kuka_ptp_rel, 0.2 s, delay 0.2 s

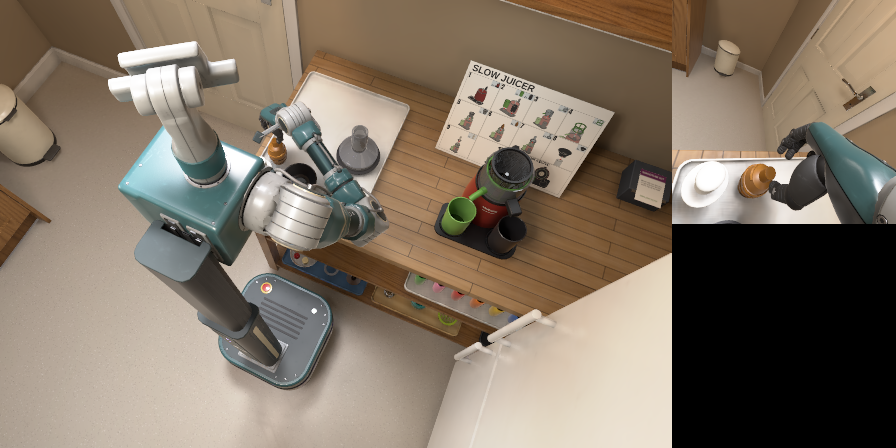R joints 28 15 -58 102 33 -63 1, 426 142 952, 0 6 -100, 49 87 5, 40, tips 15 20 124, 24 74 125, 6 74 125, -10 40 66, -21 39 60. Torso joints 877. Base. Camera -212 -374 2151, 35 17 -92, 43 -90 0

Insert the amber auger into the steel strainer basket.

PTP_REL {A1 -0.56, A2 -0.14, A3 -0.30, A4 -1.40, A5 -0.28, A6 1.51, A7 -0.58}
